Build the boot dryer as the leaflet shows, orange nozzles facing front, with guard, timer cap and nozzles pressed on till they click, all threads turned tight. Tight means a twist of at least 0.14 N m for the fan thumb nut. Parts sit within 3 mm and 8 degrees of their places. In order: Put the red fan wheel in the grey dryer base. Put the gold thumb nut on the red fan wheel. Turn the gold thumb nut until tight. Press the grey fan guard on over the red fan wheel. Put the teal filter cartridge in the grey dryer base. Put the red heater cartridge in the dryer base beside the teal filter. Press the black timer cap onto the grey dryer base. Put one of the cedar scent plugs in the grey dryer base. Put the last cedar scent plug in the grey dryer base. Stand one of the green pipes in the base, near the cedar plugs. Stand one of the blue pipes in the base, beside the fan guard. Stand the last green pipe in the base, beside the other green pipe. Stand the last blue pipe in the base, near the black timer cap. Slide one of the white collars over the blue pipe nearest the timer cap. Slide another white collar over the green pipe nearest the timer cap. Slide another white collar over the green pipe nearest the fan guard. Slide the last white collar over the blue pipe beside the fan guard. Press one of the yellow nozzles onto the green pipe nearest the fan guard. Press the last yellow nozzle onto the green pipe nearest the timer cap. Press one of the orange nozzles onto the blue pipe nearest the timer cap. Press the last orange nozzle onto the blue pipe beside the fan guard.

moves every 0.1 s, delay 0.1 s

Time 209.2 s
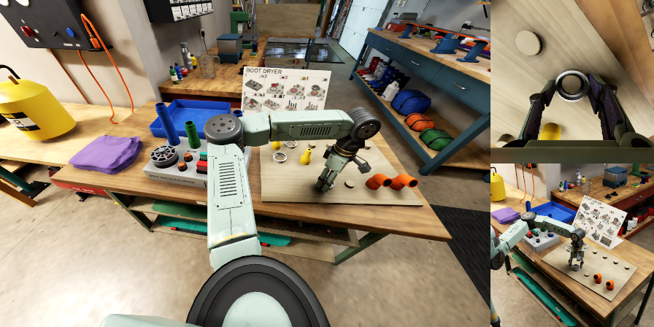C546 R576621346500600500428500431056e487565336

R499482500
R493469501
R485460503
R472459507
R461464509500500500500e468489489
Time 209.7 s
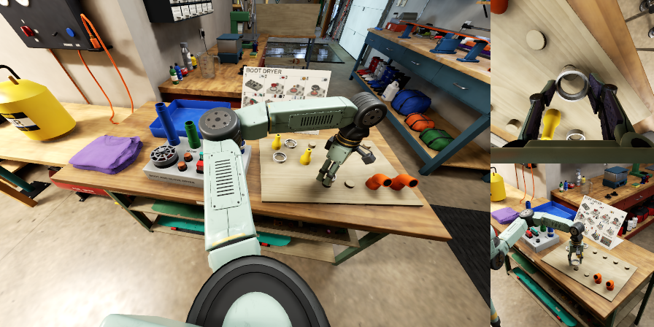C546 R572608347500600500428500431056e482557334

R453466511
R452468511
R452469511e465477478
R452469511e466474475
R452468511
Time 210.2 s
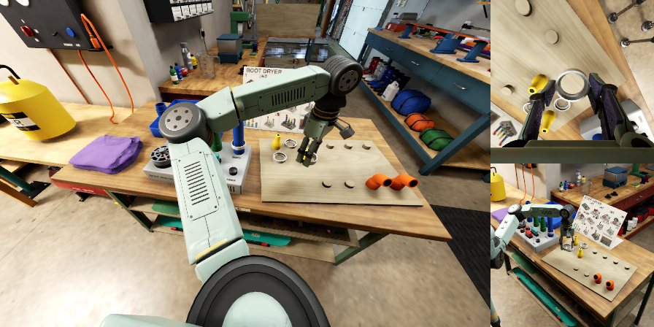C546 R548590352500600500428500431056e462549324

R453469511
R452469511
R452468511
R451468511
R452469511e483480474
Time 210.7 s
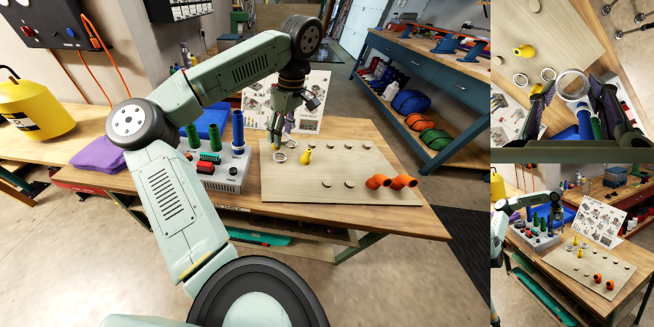C546 R523573358501600500428500431056e449545313

R451472511e485479474
R450474512e487487479
R447481516
R448488520
R448496525
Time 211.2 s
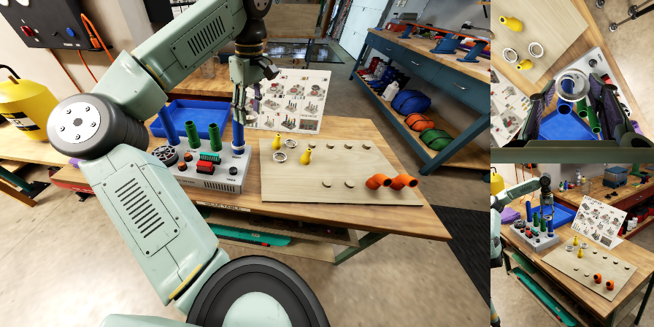C546 R496560365501600500428500431056e442539304

R452503529
R455514532e498506503
R461523532e499503501
R471533526e496504499
R481539517e492511499
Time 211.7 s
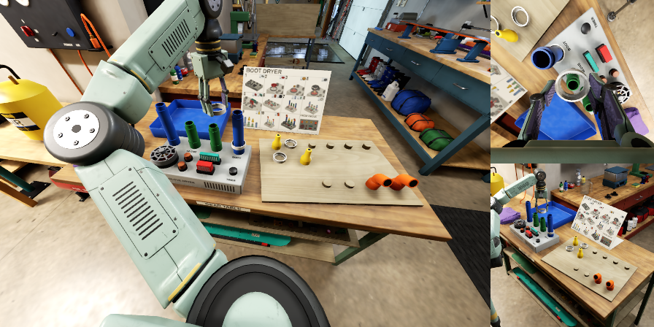C546 R473566380501600499428500431056e441542304

R491535509
R498524504
R501512501
hold
hold
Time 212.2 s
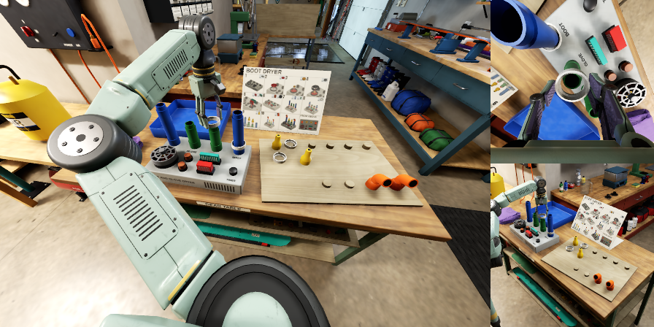C546 R469579383500600500428500431056e438547304

hold
R501504499502500502500
R502508498503500505500
R502511498505500506500
R502511499505500506500
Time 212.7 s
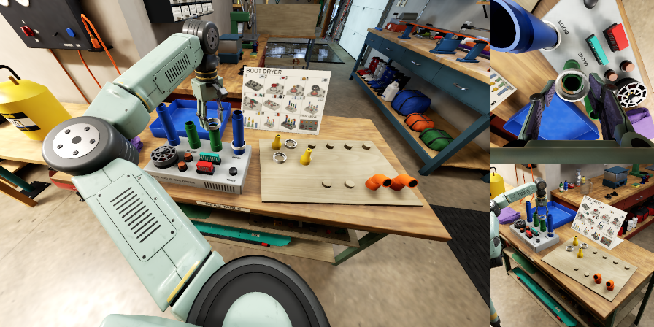C546 R470582383494600504428499431056e437547302

R501510499504500503500
R500508500
R499504501
R498502502499500500500
R499502502499500499500
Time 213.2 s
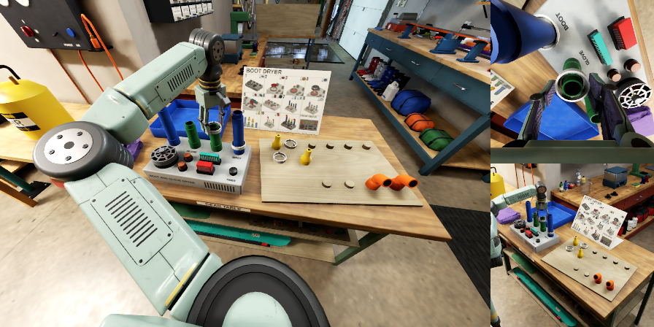C546 R470585383492599507428499431056e435548301

R499503501498500498500
R499504500497500497500
R500505500496500496500
hold
hold
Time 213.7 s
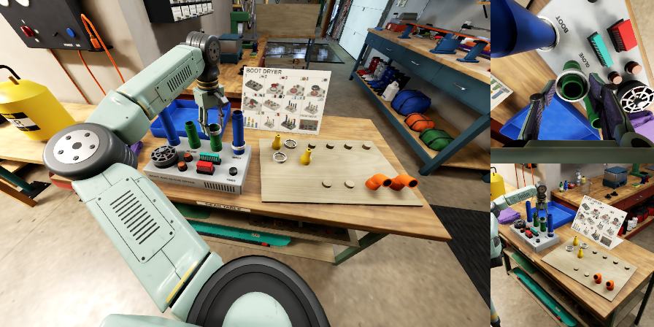C546 R469587383497600502428499431056e436550302

hold
hold
R500507500498500499500
R499516501497500497500
R499527501497500497500
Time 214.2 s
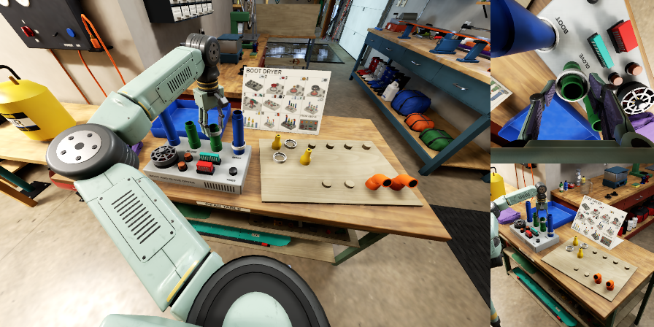C546 R469590383498600500428499431056e435552303

R499532500
R500527500
R500519500500500500500
R500510500
hold
